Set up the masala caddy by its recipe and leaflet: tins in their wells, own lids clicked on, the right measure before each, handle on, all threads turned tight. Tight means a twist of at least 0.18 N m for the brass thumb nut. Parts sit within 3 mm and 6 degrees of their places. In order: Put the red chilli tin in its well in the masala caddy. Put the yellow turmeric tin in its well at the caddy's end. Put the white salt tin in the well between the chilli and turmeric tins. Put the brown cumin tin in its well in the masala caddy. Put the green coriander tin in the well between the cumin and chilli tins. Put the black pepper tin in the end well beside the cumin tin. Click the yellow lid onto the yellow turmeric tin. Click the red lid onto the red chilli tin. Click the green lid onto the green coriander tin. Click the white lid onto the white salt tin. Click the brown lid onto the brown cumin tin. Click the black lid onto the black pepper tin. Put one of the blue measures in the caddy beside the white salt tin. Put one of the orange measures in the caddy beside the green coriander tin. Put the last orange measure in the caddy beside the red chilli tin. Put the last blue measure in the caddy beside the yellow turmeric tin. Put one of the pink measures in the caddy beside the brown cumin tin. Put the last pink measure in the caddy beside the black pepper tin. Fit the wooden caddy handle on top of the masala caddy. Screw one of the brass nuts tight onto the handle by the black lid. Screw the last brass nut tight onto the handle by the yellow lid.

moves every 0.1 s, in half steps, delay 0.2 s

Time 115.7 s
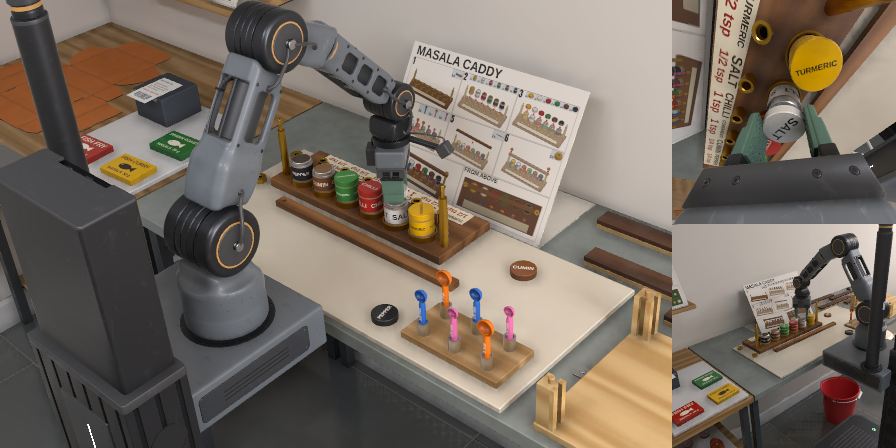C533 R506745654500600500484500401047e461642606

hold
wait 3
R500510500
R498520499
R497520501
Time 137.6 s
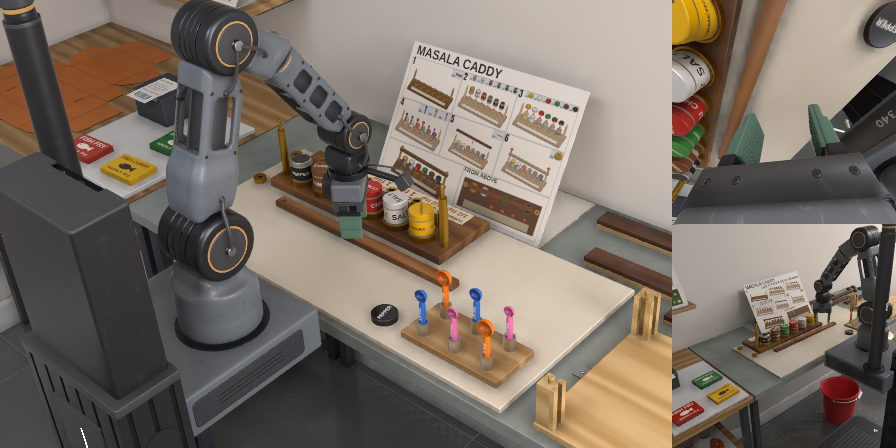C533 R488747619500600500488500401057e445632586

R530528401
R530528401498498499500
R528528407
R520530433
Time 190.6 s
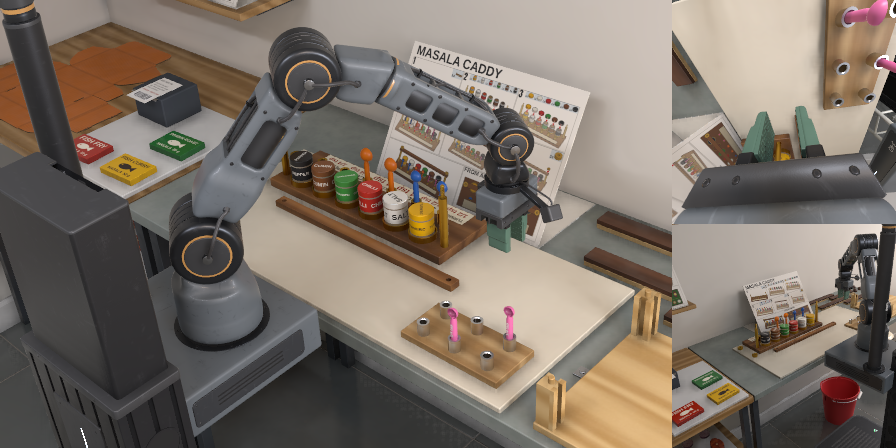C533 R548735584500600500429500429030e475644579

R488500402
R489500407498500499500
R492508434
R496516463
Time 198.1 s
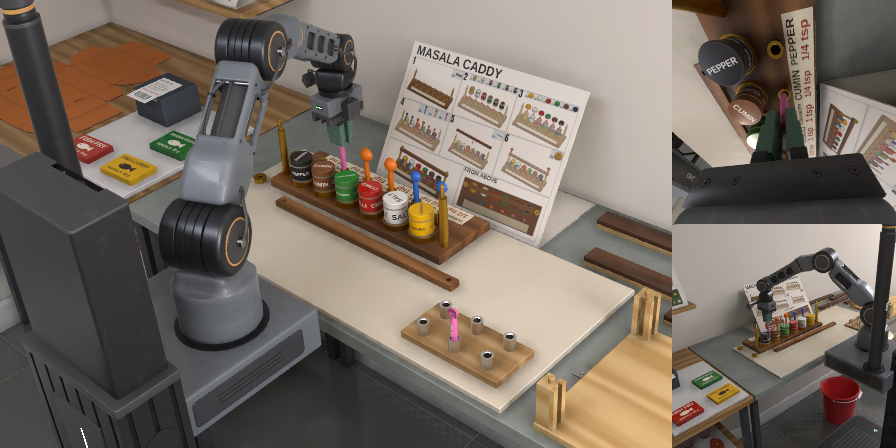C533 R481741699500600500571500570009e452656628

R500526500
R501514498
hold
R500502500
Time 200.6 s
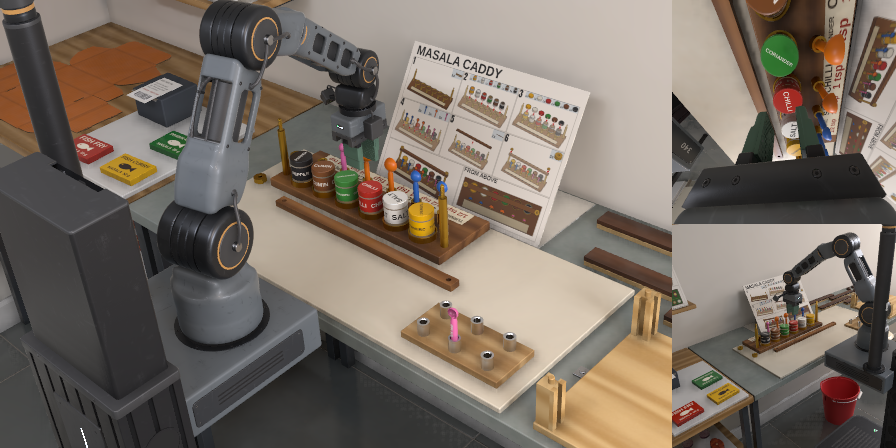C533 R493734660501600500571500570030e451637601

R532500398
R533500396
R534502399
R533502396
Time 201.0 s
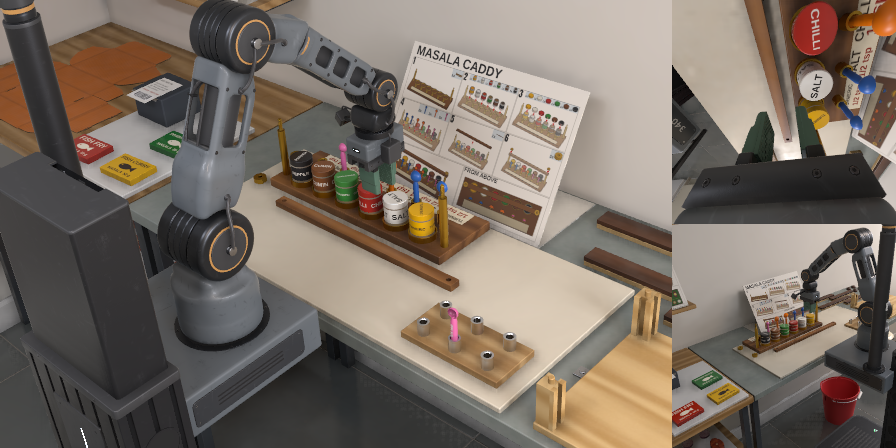C533 R500734637500600500571500570030e449634590

R533500396
R533500396
R532500398
R533500396
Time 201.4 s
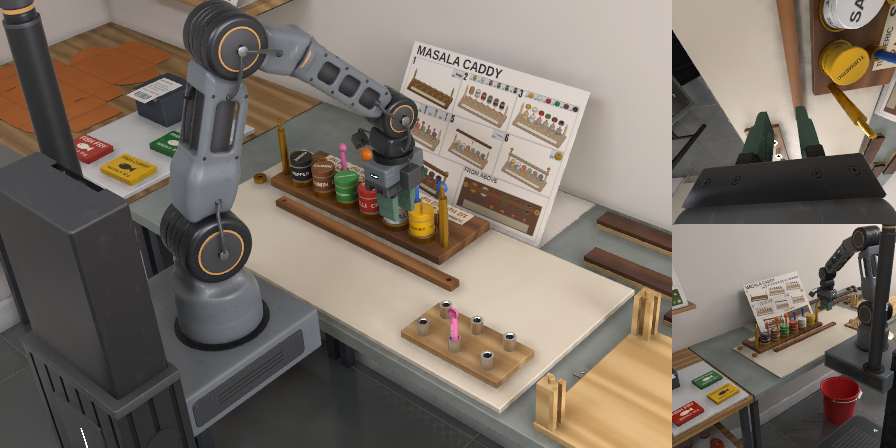C533 R508734612500600500571500570030e448632583

R533502396
R533502396
R533500396
R533500396
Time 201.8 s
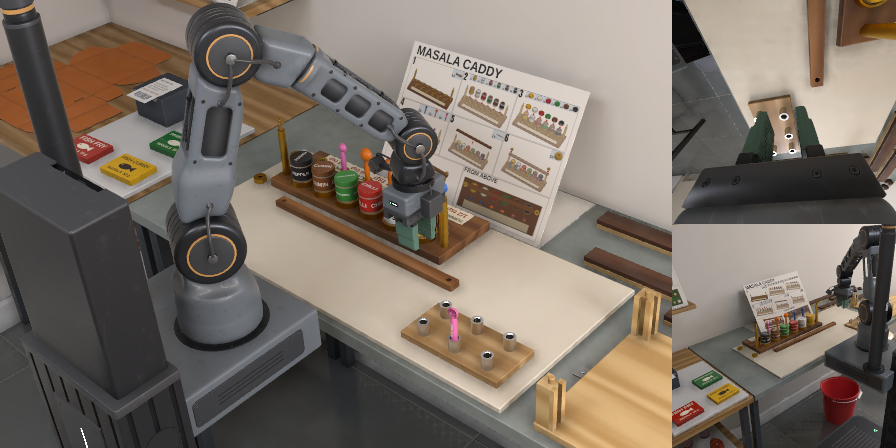C533 R515734589500600501571500570030e449632577

R535502397
R532504405
R523510428
R514516456
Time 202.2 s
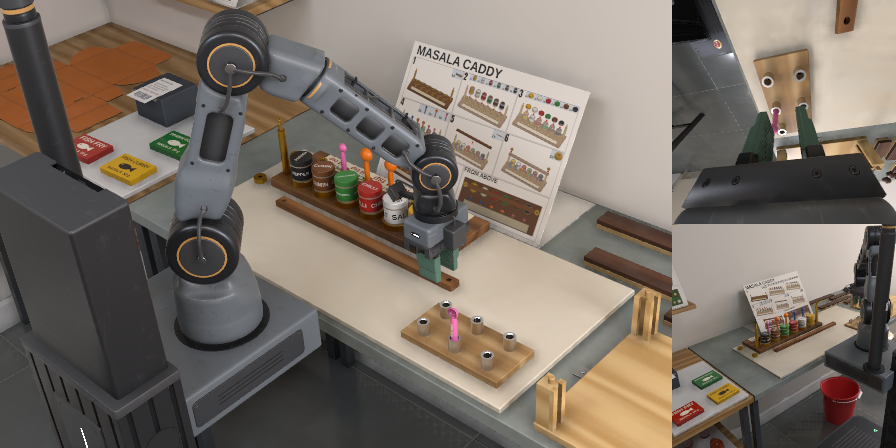C533 R521735567500600501571500570030e454634572

R508514481
R505506493498500499500
hold
R500498500
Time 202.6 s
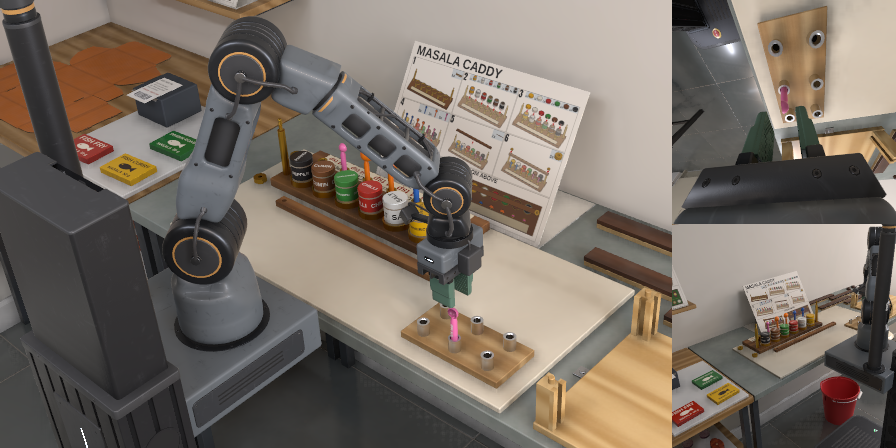C533 R523737561500600500571500570030e458635570

hold
hold
hold
R501516503
R501532503
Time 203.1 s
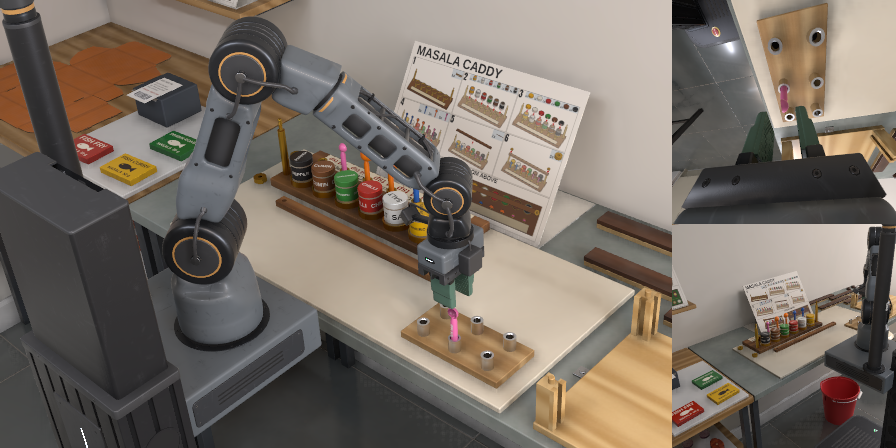C533 R523737561500600500571500570030e458635570

R499536502
R499534502
R500530500
R500524500
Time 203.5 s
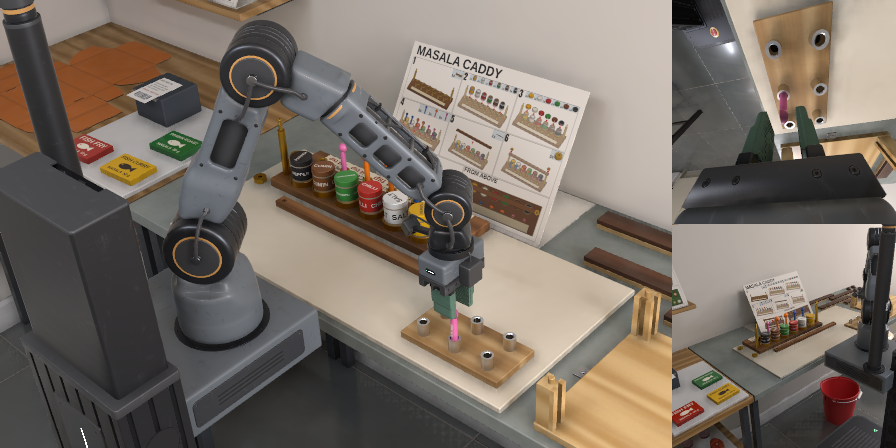C533 R523745562500600500571500570030e462637570

R500512500
hold
hold
R500500500500500500470
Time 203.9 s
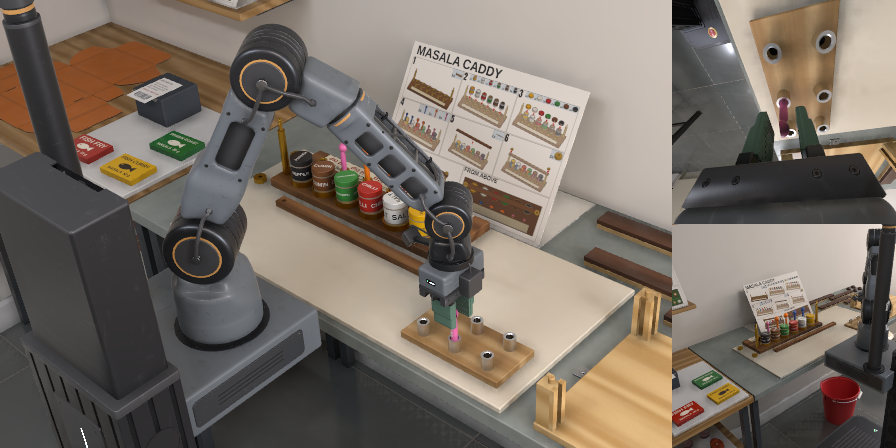C533 R523748562500600500571500570030e464638570

hold
hold
hold
hold
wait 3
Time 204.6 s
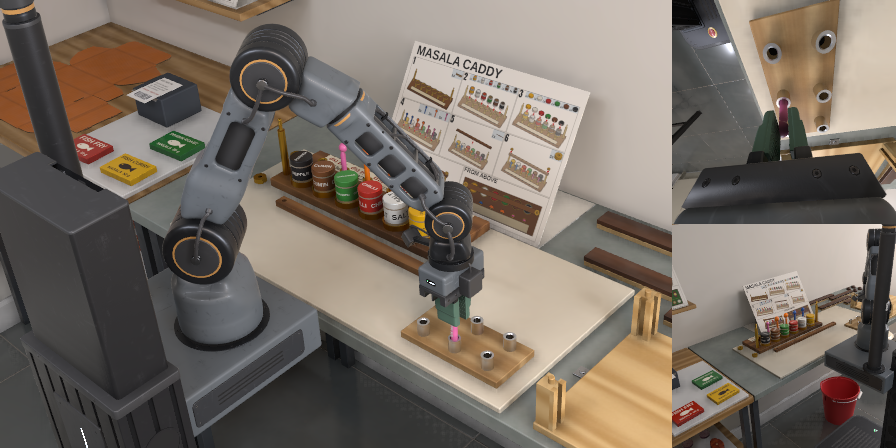C533 R523748562500600500571500570009e464638570

R500496500
R500478500
R499460502
R496452509500504500500
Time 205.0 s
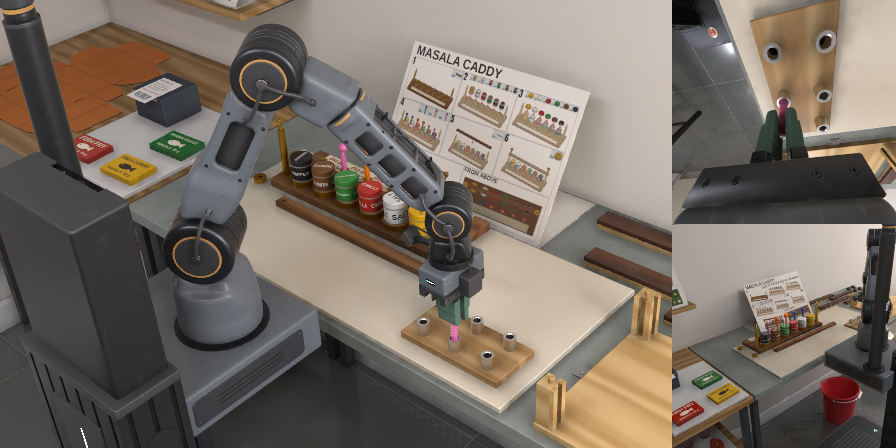C533 R523747562500600500571500570009e463637570

R491452520500512500500
R475466551500532500500
R458482578500550500500
R451490592502556501500
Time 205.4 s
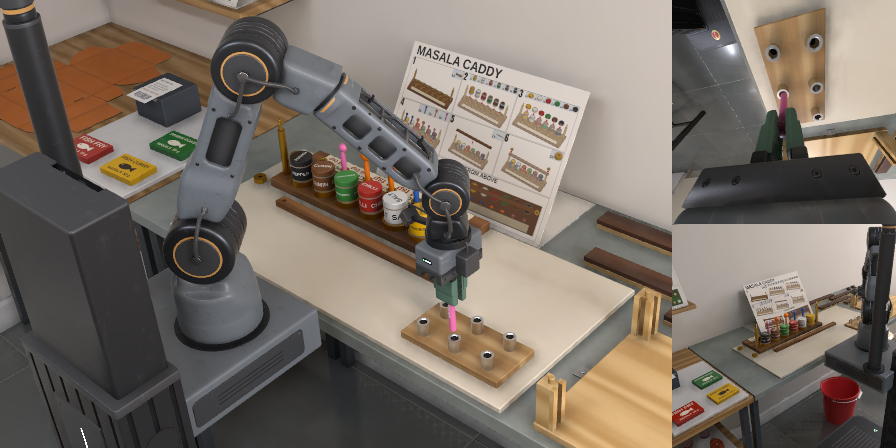C533 R520736567501600499579500561009e454633572

R449492594503560499500
R451492592503560499500
R449492594503560502500
R451492595503560502500
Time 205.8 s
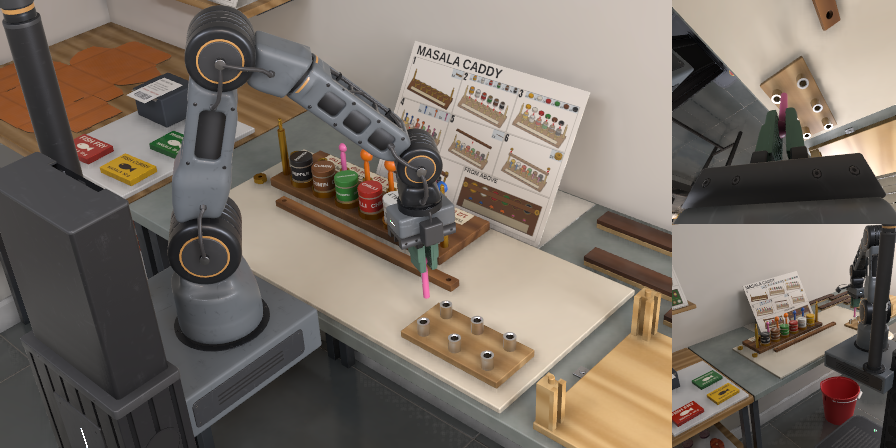C533 R510734588501600499598499520009e444631577

R452492593502558501500
R451490595502560501500
R453490596503560502500
R457492597503560502500
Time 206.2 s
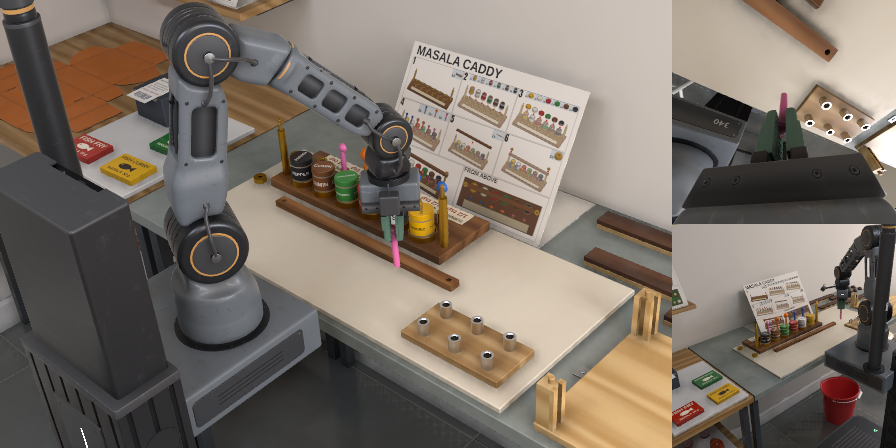C533 R499732609501600499597499475009e439630579

R459492598502560501500
R460492599502560501500
R464490601502560501500
R466492601502560501500
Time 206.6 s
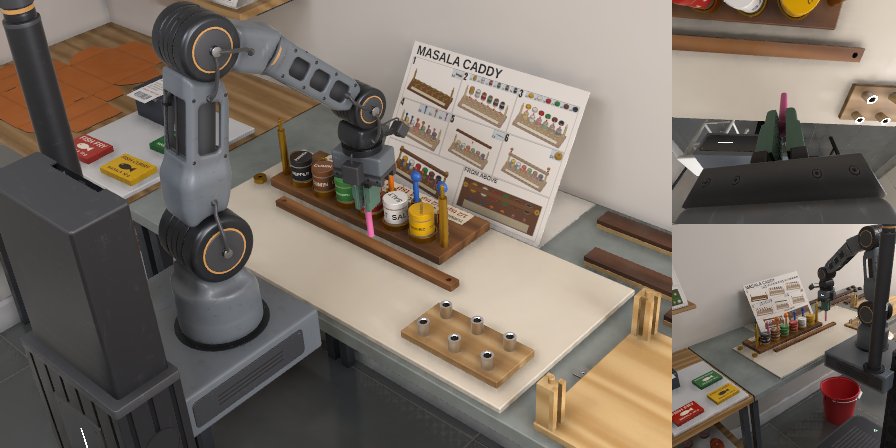C533 R489730630501600499575499434009e439631583

R468492602502560501500
R469492600502560501500
R473492603502560501500
R474492604502560501500
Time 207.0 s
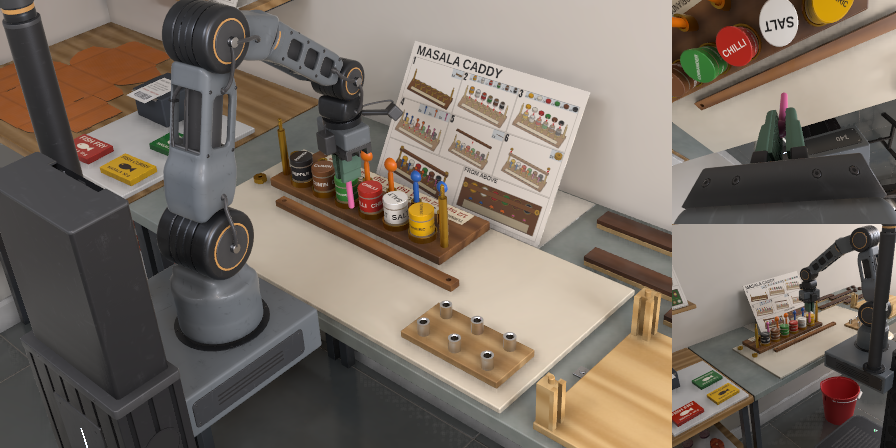C533 R482728652501600499538499408009e442633593

R477492603502560501500
R479492604503560499500
R479492604503560499500
R477492606502560501500
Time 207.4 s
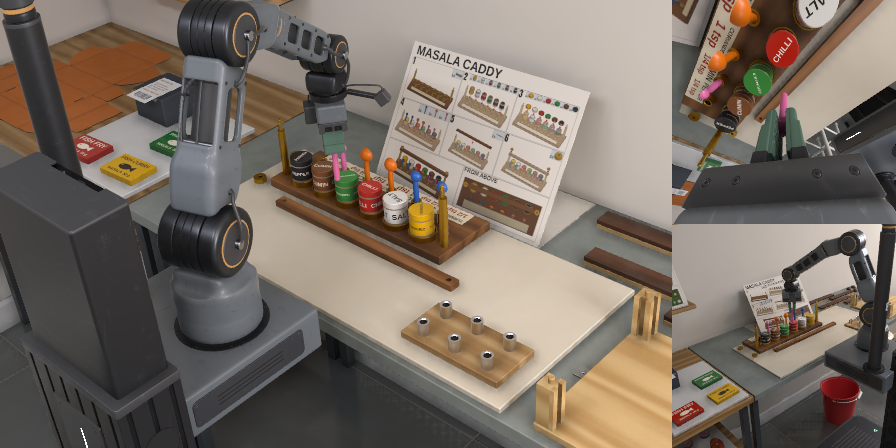C533 R477726675501600499493499400009e445638606

R479494604502560501500
R480498603502562501500
R480506598502560501500
R484534579500546500500
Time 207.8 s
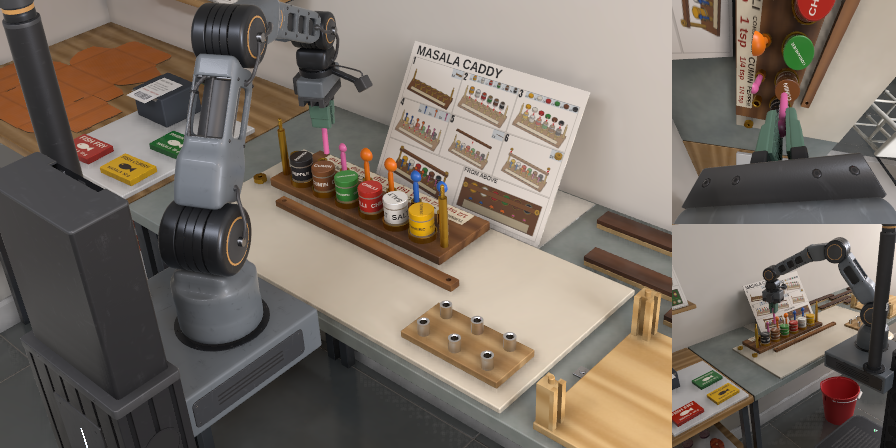C533 R472724698500600499449500414009e446648622

R490560556500528500500
R497562529503514499500
R500550510
R502526501
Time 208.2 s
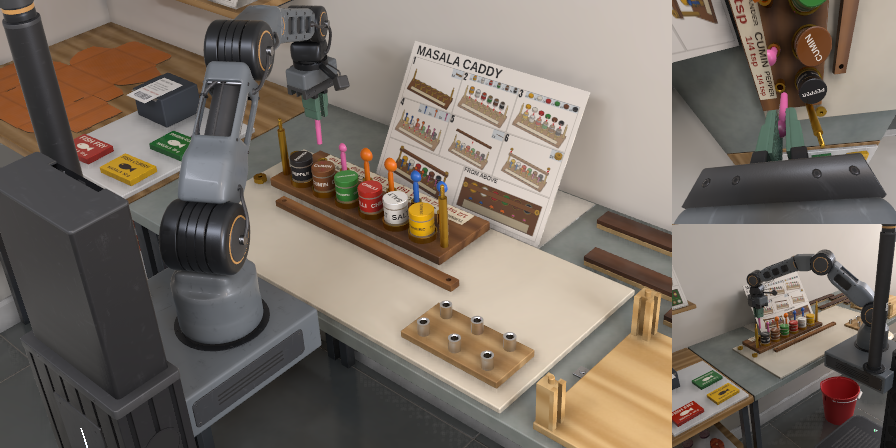C533 R470732710500600499430499429009e447659633

hold
R501502498
hold
R500500500
